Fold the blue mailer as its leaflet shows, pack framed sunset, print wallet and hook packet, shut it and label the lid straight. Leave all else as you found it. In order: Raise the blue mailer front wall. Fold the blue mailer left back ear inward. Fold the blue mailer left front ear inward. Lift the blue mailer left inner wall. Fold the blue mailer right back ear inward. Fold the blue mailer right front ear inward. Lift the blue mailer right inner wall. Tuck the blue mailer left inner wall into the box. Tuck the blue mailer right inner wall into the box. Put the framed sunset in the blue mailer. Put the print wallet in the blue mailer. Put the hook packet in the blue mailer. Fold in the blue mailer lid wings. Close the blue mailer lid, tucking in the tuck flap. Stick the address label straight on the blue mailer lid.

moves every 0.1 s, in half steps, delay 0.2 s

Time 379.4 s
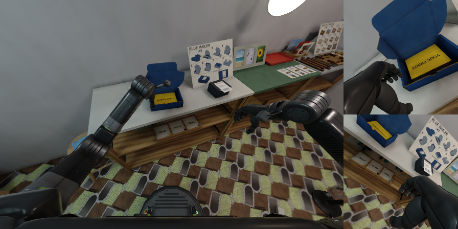C550 R578606327502600493474507596060t515509625i521584625m504584625r487585621l472587609e629582248 L469615374508599506528503404066t515494624i521413626m504413625r487413622l473410609e423604296 E500548

L500498500
hold
B502501501
B509503504
B522508508
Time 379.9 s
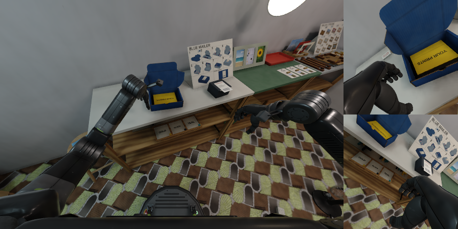C550 R578606327502600493474507596060t515509625i521584625m504584625r487585621l472587609e629582248 L464614373509599504530501405066t515494624i521413626m504413625r487413622l473410609e419604295 E500548

L496502504498500500500 B535514513
B546519518
B555522522
B558523522
B558523522
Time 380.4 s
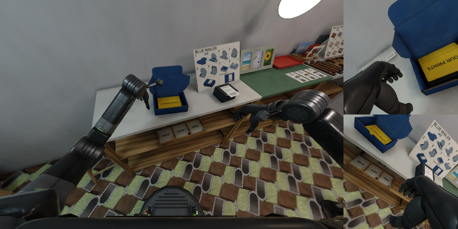C549 R578606328502600494474506596060t515509625i521584625m504584625r487585621l472587609e628582251 L463614374509600504530501405066t515494624i521413626m504413625r487413622l473410609e419604297 E500548

B553521521
B544518518
B534514513
B521508508
hold
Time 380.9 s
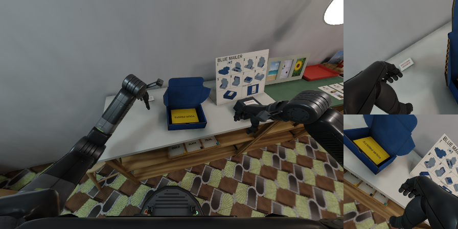C550 R578606326502600493474507596060t515509625i521584625m504584625r487585621l472587609e630582247 L464615372509600503530500405066t515494624i521413626m504413625r487413622l473410609e420604294 E500548

hold
hold
hold
hold
hold
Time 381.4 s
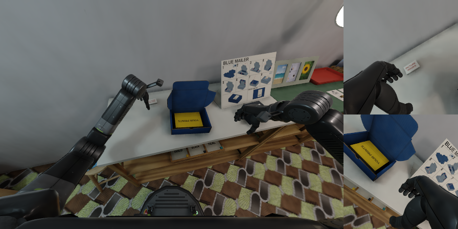C550 R578605326502600494474507596060t515509625i521584625m504584625r487585621l472587609e629581248 L464614372509599504530501405066t515494624i521413626m504413625r487413622l473410609e419604295 E500548

hold
hold
hold
R498500498 L498500498
R498512500e508496498 L498514500e522532493
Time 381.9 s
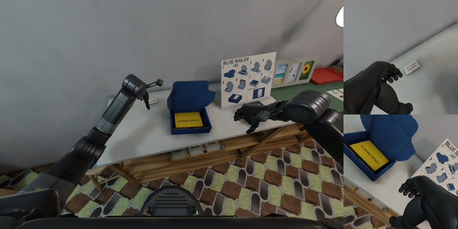C550 R578606327502600493474507596060t515509625i521584625m504584625r487585621l472587609e629582248 L464615373509600504530501405066t515494624i521413626m504413625r487413622l473410609e420604295 E500548

R496530500e514496497 L496532500e542562490
R498540498e518500497 L498546498498500500500e551582488
R498536498e516500497 L498538498e550572492
R498520498e512488497 L498522498e548554490
Re508482498 Le538528490
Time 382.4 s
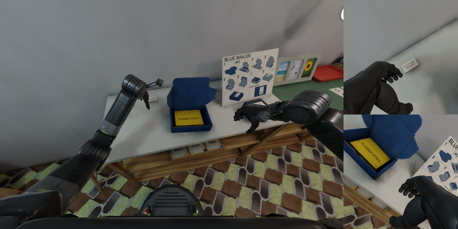C551 R578606325502600493474507596060t515509625i521584625m504584625r487585621l472587609e631577246 L464615371509599503530500404066t515494624i521413626m504413625r487413622l473410609e426609292 E500548

L496496498
hold
hold
hold
L502496534e491476524
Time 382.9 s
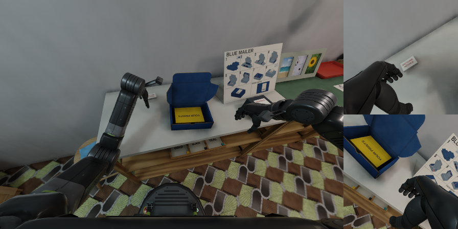C551 R578605324502600493474507596060t515509625i521584625m504584625r487585621l472587609e633571244 L464614370509600503530500404066t515494624i521413626m504413625r487413622l473410609e433612290 E500548

L503490570502500500500e482450549
L502486594e479430563
L502488596502500498500e487426559
L502488596e506428554
L502492590
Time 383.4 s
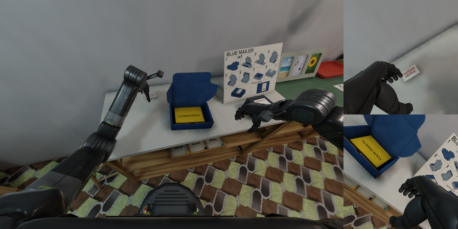C551 R578605324502600493474507596060t515509625i521584625m504584625r487585621l472587609e633571244 L464612383509600503530501404066t515494624i521413626m504413625r487413622l473410609e430604297 E500548

L503518572
L502544548
L501542522
L498518508
R498496498 L498500500
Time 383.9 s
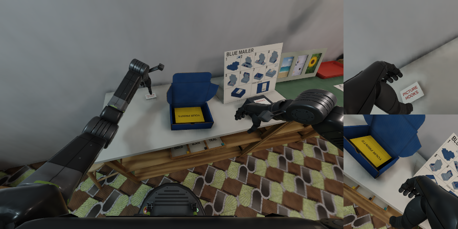C551 R578605324502600493474507596060t515509625i521584625m504584625r487585621l472587609e633571244 L464617400510599503530500404066t515494624i521413626m504413625r487413622l473410609e434592306 E500548

hold
hold
hold
L498518496500498500500
L496540496
L498556496
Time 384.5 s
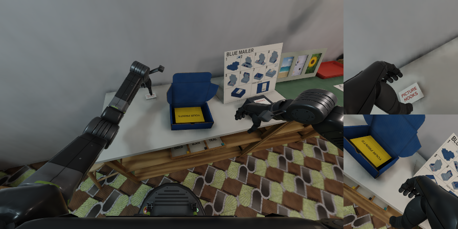C551 R578605324502600493474507596060t515509625i521584625m504584625r487585621l472587609e633571244 L464618401510599504530501405066t515494624i521413626m504413625r487413622l473410609e434592306 E500548

L498552498
L498544498
L498534498
L498516498
L498508496
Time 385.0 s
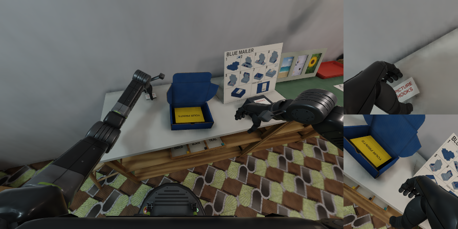C551 R578605324502600493474507596060t515509625i521584625m504584625r487585621l472587609e633571244 L463629400509599504530501405066t515494624i521413626m504413625r487413622l473410609e435596303 E500548

Lm501499501
Lt500497500i500502500m500503501r500502499l500502500
Lt500491500i500507500m500508501r500508499l500507500
Lt500488500i500511500m500512501r500512500l499511500
Lt500488500i500511500m500512500r500512500l499511500
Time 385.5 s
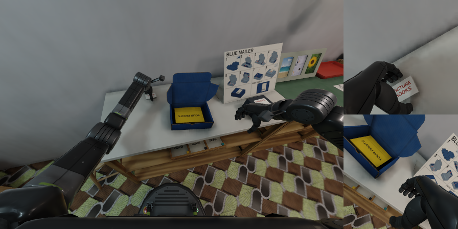C551 R578605324502600493474507596060t515509625i521584625m504584625r487585621l472587609e633571244 L463631401509599505530502405065t515494624i521413626m504413625r487413622l473411609e435597303 E500548

Lt500490500i500512500m500512500r500511500l500511500
Lt500492500i500506500m500507500r500505500l500505500
Lt500503500i500500499m500505500r500499500l500504500
Lt500497499i500504499m500500499r501501500l500503500
Lt500492499i500507499m500501500
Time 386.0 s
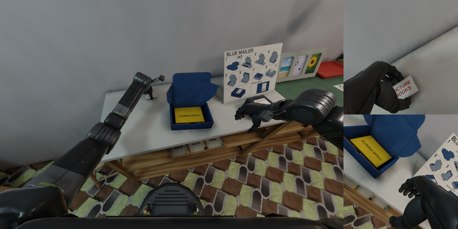C551 R578605324502600493474507596060t515509625i521584625m504584625r487585621l472587609e633571244 L463630401509599505530502405041t516482625i521426626m504426625r487427622l472427609e435597303 E500548

Lt500485498i500509499m500502500
Lr500502499
L498504496i500509498m500504499r500503499l500501500
L498500496
L498496498
L498494498
hold
